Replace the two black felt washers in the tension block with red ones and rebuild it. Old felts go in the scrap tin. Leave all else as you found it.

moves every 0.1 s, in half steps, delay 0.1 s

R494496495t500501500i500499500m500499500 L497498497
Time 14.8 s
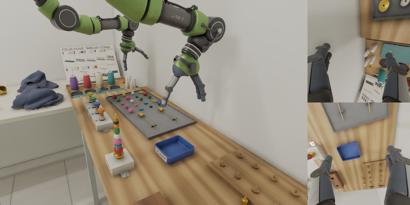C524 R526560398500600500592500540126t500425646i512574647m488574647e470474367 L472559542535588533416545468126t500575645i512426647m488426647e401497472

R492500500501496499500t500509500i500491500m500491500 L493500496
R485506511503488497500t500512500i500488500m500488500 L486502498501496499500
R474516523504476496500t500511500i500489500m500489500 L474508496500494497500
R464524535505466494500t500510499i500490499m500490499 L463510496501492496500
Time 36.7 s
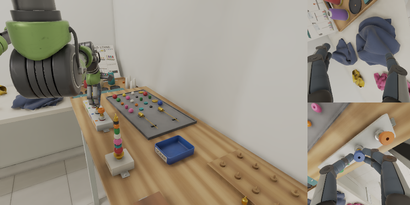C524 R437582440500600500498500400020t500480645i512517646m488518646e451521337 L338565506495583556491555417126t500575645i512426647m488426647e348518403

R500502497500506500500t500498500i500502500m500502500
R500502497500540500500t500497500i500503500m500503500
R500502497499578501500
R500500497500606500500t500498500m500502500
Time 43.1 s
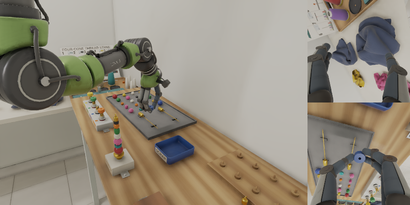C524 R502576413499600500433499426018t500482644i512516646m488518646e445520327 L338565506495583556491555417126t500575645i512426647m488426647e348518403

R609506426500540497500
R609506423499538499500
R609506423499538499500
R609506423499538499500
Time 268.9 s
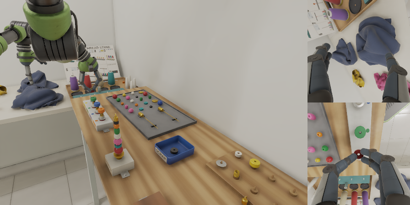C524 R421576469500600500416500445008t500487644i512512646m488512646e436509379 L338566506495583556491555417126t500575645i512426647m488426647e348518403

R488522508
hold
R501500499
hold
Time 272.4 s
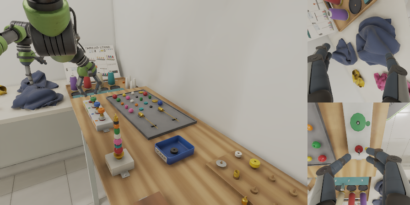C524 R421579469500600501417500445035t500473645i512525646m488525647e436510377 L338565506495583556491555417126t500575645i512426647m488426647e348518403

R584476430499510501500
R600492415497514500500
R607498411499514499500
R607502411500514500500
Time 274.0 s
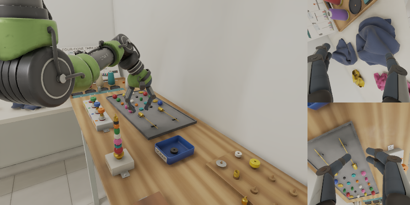C524 R491577412498600500403498474035t500473645i512525646m488525647e447520325 L338565506495583556491555417126t500575645i512426647m488426647e348518403

R604506411500514500500
R606506412500514500500
R606506412499514499500
R606506412499514499500
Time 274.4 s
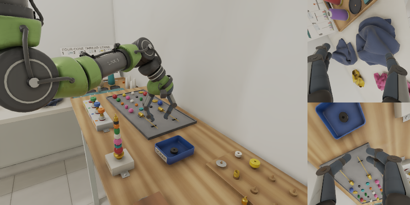C524 R510578397497600500402497482035t500473645i512525646m488525647e442520325 L338565506495583556491555417126t500575645i512426647m488426647e348518403

R606506412499514499500
R607506411499514499500
R607504411499514499500
R607504411499514499500
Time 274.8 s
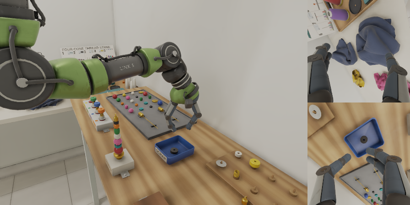C524 R528579382497600500400497491035t500473645i512525646m488525647e443520330 L338565506495583556491555417126t500575645i512426647m488426647e348518403

R606506412500514497500
R599514417499514499500
R588522429499512499500
R561530450500508500500
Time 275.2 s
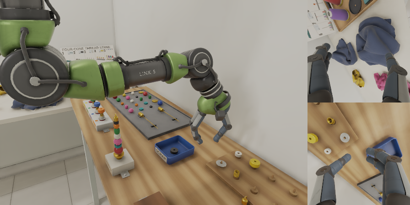C524 R546581367497600500400497499035t500473645i512525646m488525647e451521336 L338565506495583556491555417126t500575645i512426647m488426647e348518403

R534532471
R512522487
R503510494499502499500
R499502499
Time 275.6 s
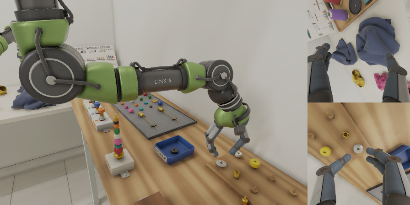C524 R552586362497600501400497502035t500473645i512525646m488525647e454521337 L338565506495583556491555417126t500575645i512426647m488426647e348518403

hold
hold
hold
hold
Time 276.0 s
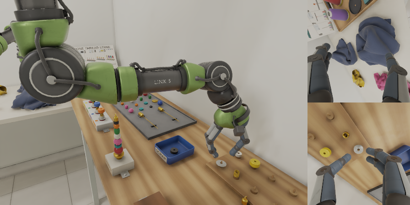C524 R552586363498600500400498503035t500473645i512525646m488525647e454521337 L338565506495583556491555417126t500575645i512426647m488426647e348518403

hold
hold
R497500500
hold
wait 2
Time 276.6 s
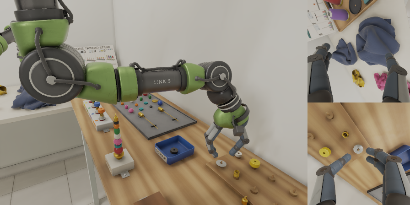C524 R552586363498600500400498503035t500473645i512525646m488525647e454521337 L338565506495583556491555417126t500575645i512426647m488426647e348518403

R500508497
R498518496
R498532496
R498540496
R500536497
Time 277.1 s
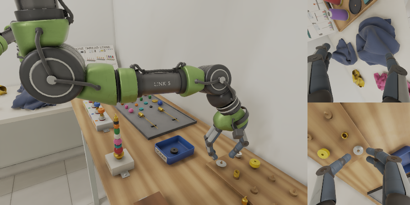C524 R552590362497600500400497502035t500473645i512525646m488525647e455521337 L338565506495583556491555417126t500575645i512426647m488426647e348518403

R500526497
hold
hold
hold
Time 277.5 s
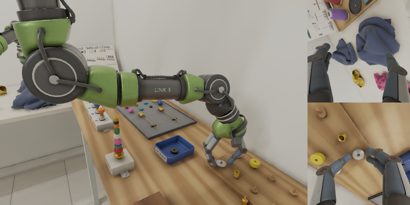C524 R552594362498600500400498503035t500473645i512525646m488525647e455521337 L338565506495583556491555417126t500575645i512426647m488426647e348518403

Rt500503500i500496500m500496500
Rt500511500i500489500m500488500
Rt500511500i500489500m500488500
Ri500493500m500496500
Rt500505499i500496499m500496499
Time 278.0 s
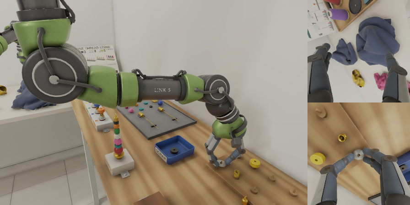C524 R552594362498600500400498503016t500483645i512516646m488515647e455521337 L338565506495583556491555417126t500575645i512426647m488426647e348518403

R499500499t500506498i500495498m500495498
Rt500506497i500495498m500493498
Rt500506498i500495499
Rt500506498i500495499m500494498
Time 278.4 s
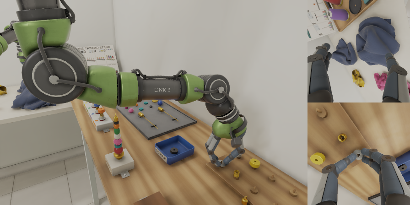C524 R552594362498600500400498503011t500485644i512513646m488514646e455521337 L338565506495583556491555417126t500575645i512426647m488426647e348518403

R499492499t500507498m500493498
R499484499t500508497i500494497
R500468497i500493497m500492497
R497456500t500510496
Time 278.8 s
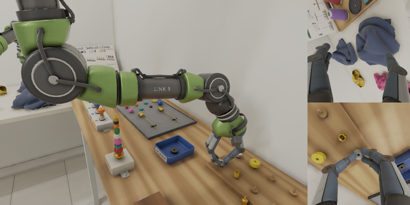C524 R552592362498600500400498502011t500485644i512513646m488513646e455521337 L338565506495583556491555417126t500575645i512426647m488426647e348518403

R482450511500498500500
R465452527500494500500t500511495i500492497m500491496
R437464549500490500500
R416474567500488500500t500513494i500490496m500489495
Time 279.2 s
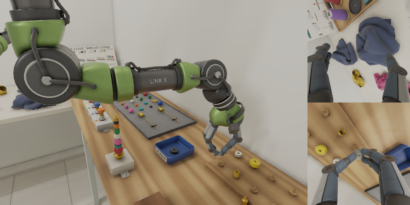C524 R547584367498600500400498500011t500485644i512513646m488513646e450521336 L338565506495583556491555417126t500575645i512426647m488426647e348518403

R399486579500488500500
R394488585501486501500t500514494i500489496m500488495
R394492585501486501500t500515493i500488495m500487495
R394490585501486501500
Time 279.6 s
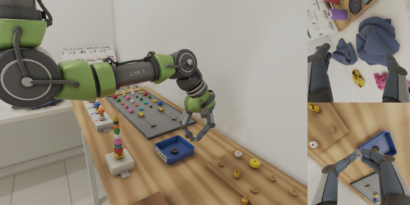C524 R529582381498600499400498492011t500485644i512513646m488513646e443520330 L338565506495583556491555417126t500575645i512426647m488426647e348518403

R394492585501486501500t500517492i500487495m500486494
R394492585501486501500
R394492585501486501500
R394490585501486501500
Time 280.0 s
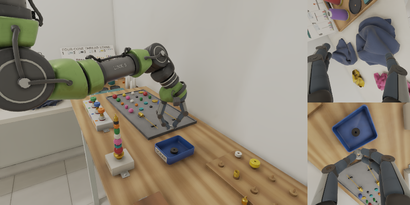C524 R511580396499600499401498483011t500485644i512513646m488513646e443520325 L338565506495583556491555417126t500575645i512426647m488426647e348518403

R393490586501486501500
R394490588501486501500
R393492586501486501500
R396490586501486501500
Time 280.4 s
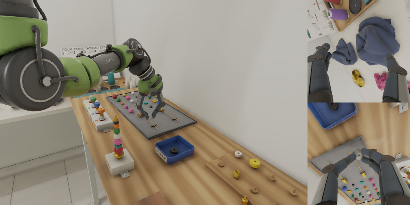C524 R492578411499600499403499475011t500485644i512513646m488513646e448520325 L338565506495583556491555417126t500575645i512426647m488426647e348518403

R394490585500486503500
R394490588500486503500
R393490586500486503500
R394490585501486501500
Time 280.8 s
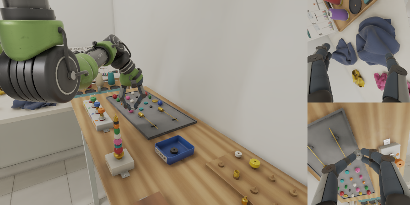C524 R474577426499600499406499467011t500485644i512513646m488513646e451521335 L338565506495583556491555417126t500575645i512426647m488426647e348518403

R394490585501486501500
R394492585501486501500
R394492585500486503500
R394492585500486503500
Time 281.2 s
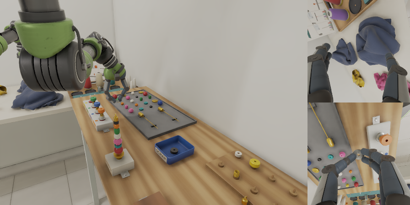C524 R455576441499600499409499459011t500485644i512513646m488513646e450520349 L338565506495583556491555417126t500575645i512426647m488426647e348518403

R395492584500486503500
R395494584501486501500
R395494584501486501500
R395496584501486501500
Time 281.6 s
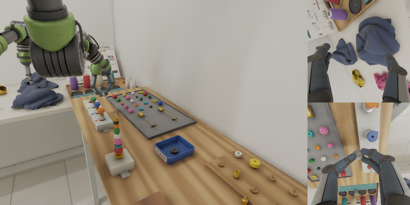C524 R437575456499600499413498451011t500485644i512513646m488513646e444516365 L338565506495583556491555417126t500575645i512426647m488426647e348518403

R404502577501486501500
R414512568501488501500
R442522547
R467526524501496501500
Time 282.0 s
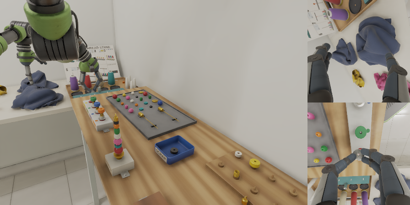C524 R421577469499600499416498445011t500485644i512513646m488513646e436509379 L338566506495583556491555417126t500575645i512426647m488426647e348518403

R489520506
hold
hold
hold
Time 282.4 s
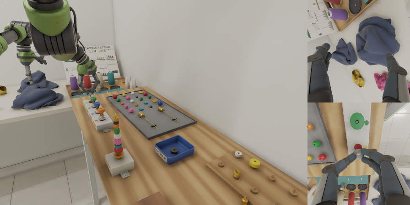C524 R420580470498600499417498445011t500485644i512513646m488513646e435508381 L338565506495583556491555417126t500575645i512426647m488426647e348518403

hold
hold
hold
hold
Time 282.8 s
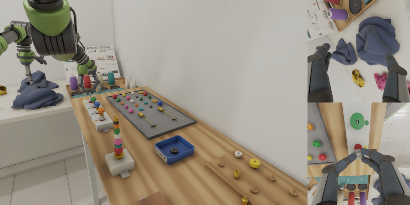C524 R420580470498600499417498445011t500485644i512513646m488513646e435508381 L338565506495583556491555417126t500575645i512426647m488426647e348518403

R503498497
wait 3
R501504496
R503510494
R503516494
R501520496
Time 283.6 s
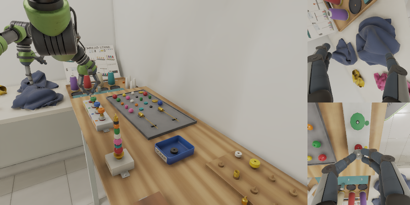C524 R420581470498600499417498445011t500485644i512513646m488513646e435508381 L338565506495583556491555417126t500575645i512426647m488426647e348518403

R501528499
R500534497
R501536496
R501532496
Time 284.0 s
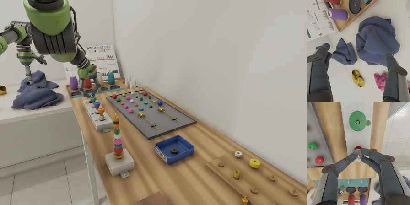C524 R420586470498600499417498445011t500485644i512513646m488513646e434507382 L338565506495583556491555417126t500575645i512426647m488426647e348518403

hold
hold
R501500496
hold
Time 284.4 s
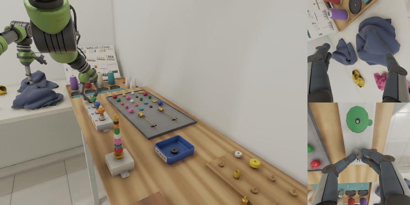C524 R420590470498600499417498445011t500485644i512513646m488513646e434506383 L338565506495583556491555417126t500575645i512426647m488426647e348518403

hold
R500500497t500515493i500489495m500488495
Rt500505497i500497498m500497498
Rt500494500i500507500m500507500
Rt500490501i500511501m500510500
R503496497t500489502i500512502m500512501
R501494499t500494501i500507501m500507501
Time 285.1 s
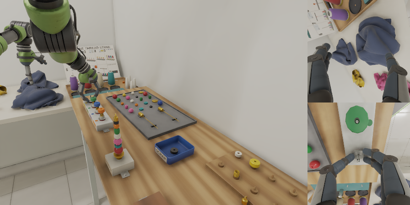C524 R420590470498600499417498445027t500477645i512521646m488521646e434506383 L338565506495583556491555417126t500575645i512426647m488426647e348518403

R503488497i500502500
R501478499m500500501
R501456499m500499500
R504436496m500499500
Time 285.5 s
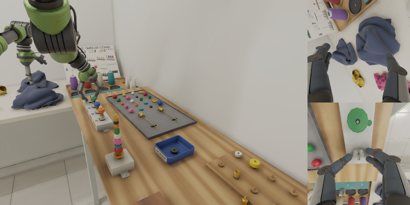C524 R420586470498600499417498445031t500475645i512524646m488524647e435507382 L338565506495583556491555417126t500575645i512426647m488426647e348518403

R515428486500502500500
R534436474500504500500
R564456455499508501500
R589478440499510501500
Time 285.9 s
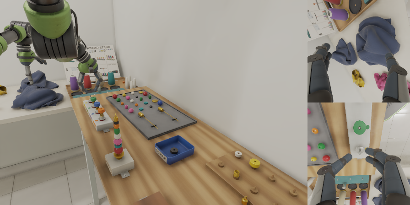C524 R425575467498600499416498446031t500475645i512523646m488523647e438511376 L338565506495583556491555417126t500575645i512426647m488426647e348518403

R607492429499512501500
R612498426499512501500
R613500425499512501500
R612502423497514500500
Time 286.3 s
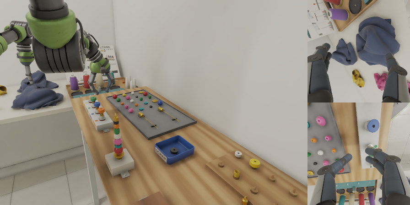C524 R444574455496600499412496453031t500475645i512523646m488523647e446517362 L338565506495583556491555417126t500575645i512426647m488426647e348518403

R612504423499514499500
R612504423499514499500
R613504425500512500500
R613504425500512500500
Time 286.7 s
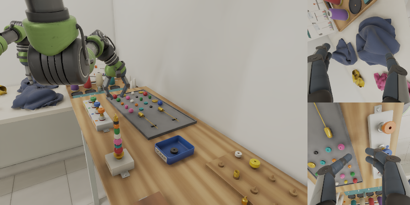C524 R463575442496600499408496460031t500475645i512523646m488523647e451520349 L338565506495583556491555417126t500575645i512426647m488426647e348518403

R612504423500514500500
R612506423500514500500
R612506423499514501500
R612506426499512501500
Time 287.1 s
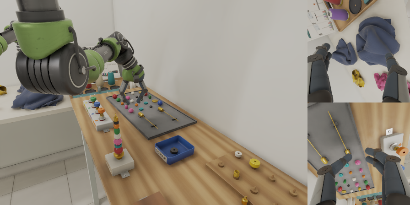C524 R483576429495600499406495468031t500475645i512523646m488523647e452521339 L338565506495583556491555417126t500575645i512426647m488426647e348518403

R612504426500512500500
R611504425500514500500
R612504423499514499500
R611504425499514499500
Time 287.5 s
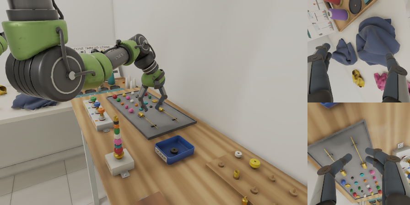C524 R503577416493600499403493475031t500475645i512523646m488523647e451521335 L338565506495583556491555417126t500575645i512426647m488426647e348518403

R612504426499512499500
R611504425500512500500
R613504425500514500500
R612504423500514500500
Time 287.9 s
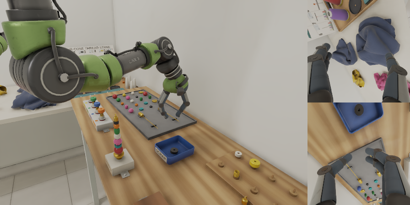C524 R522578404493600499402493483031t500475645i512523646m488523647e452521336 L338565506495583556491555417126t500575645i512426647m488426647e348518403

R612506423497514500500
R611504425499512499500
R611504425500512500500
R612504426500514500500
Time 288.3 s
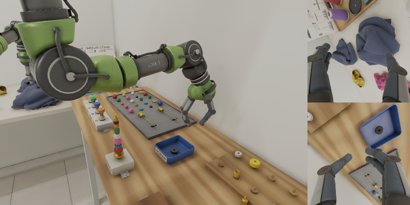C524 R542579391492600500401492491031t500475645i512523646m488523647e458520340 L338565506495583556491555417126t500575645i512426647m488426647e348518403

R612504426499514501500
R609506426499514501500
R603512431500512500500
R589522437499510499500
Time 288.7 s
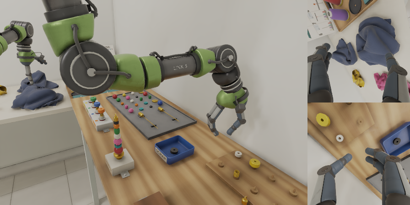C524 R561581378490600500400490499031t500475645i512523646m488523647e470518344 L338565506495583556491555417126t500575645i512426647m488426647e348518403

R561528456499506499500
R534530474499504499500
R512520489
R501510496
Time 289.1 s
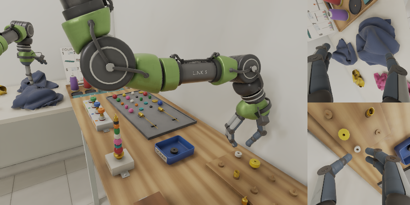C524 R570586373490600500400490502031t500475645i512523646m488523647e477517345 L338565506495583556491555417126t500575645i512426647m488426647e348518403

hold
hold
hold
hold
hold
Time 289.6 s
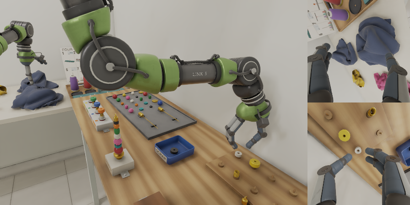C524 R570586372491600500400491502031t500475645i512523646m488523647e477517345 L338565506495583556491555417126t500575645i512426647m488426647e348518403

R497498500
hold
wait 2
R499510499t500503500i500497500m500497500
R499522499t500504499i500497499m500496499
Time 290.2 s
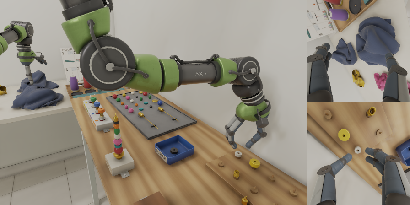C524 R570586373491600500400491502031t500475645i512523646m488523647e476517345 L338565506495583556491555417126t500575645i512426647m488426647e348518403

R500536500t500502500i500497500m500498500
R500542500t500505499i500496499m500495499
R500536500t500510497i500492498m500491497
R499524499t500501500i500499500m500498500
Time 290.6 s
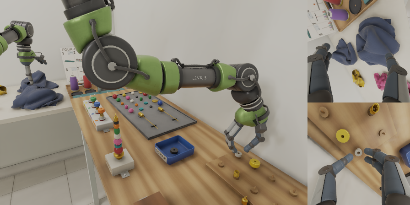C524 R570592373491600500400491502022t500480644i512519646m488519646e478516345 L338565506495583556491555417126t500575645i512426647m488426647e348518403

R499512499t500496501i500502501m500503501
Rt500493503
Rt500496502
Rt500499500
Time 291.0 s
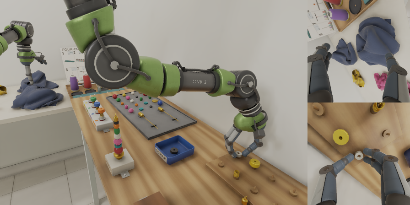C524 R570595373491600500400491502025t500478646i512519646m488520647e478516345 L338565506495583556491555417126t500575645i512426647m488426647e348518403

hold
Rt500505500i500497500m500496500
Ri500496500m500495500
Rt500504500i500496500m500495500
Rt500505500i500496500m500495500
Rt500505500i500496500
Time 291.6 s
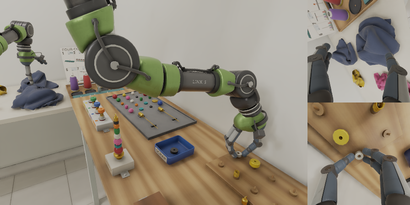C524 R570595373491600500400491502016t500482646i512516646m488515647e478516345 L338565506495583556491555417126t500575645i512426647m488426647e348518403

Rt500503499i500499500m500499499
Rt500505497i500497498m500497498
Rt500509495i500494497m500494497
R499496499
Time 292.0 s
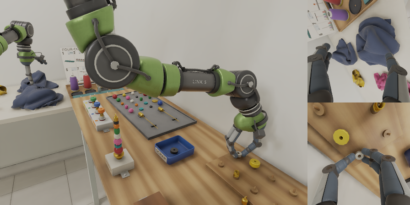C524 R570595373491600500400491502012t500485645i512514646m488513646e478516345 L338565506495583556491555417126t500575645i512426647m488426647e348518403

R499490499t500507497m500494498
R499482499t500506498
R499466499
R496452502
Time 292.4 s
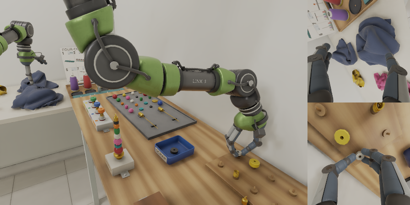C524 R570593373491600500400491502011t500486644i512514646m488513646e478516345 L338565506495583556491555417126t500575645i512426647m488426647e348518403

R484446509500498500500
R462450522500496500500
R433464542500492500500
R410476556500490500500
